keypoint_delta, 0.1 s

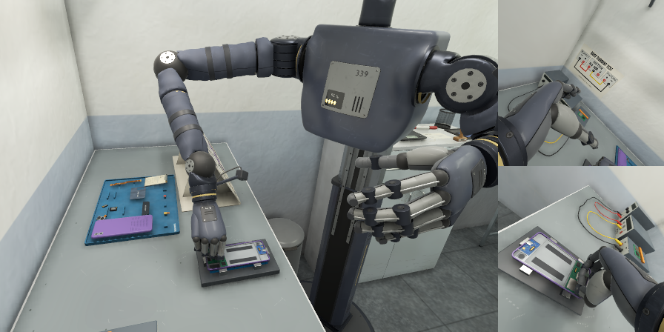R -54 521 545, 0 100 0, 31 0 -95, 0, tips 17 39 106, 19 50 107, 6 44 63, -10 42 57, -22 41 51. L 149 172 318, -88 32 35, 37 1 93, 96, tips 15 12 123, 21 -106 124, 4 -106 125, -13 -107 122, -28 -104 102. Base. Camera 555, 2 45 89, 100 -5 0

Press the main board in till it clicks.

R500499500t500493501i499510500m500499505r500499504l501499503 L500501500 B500500500
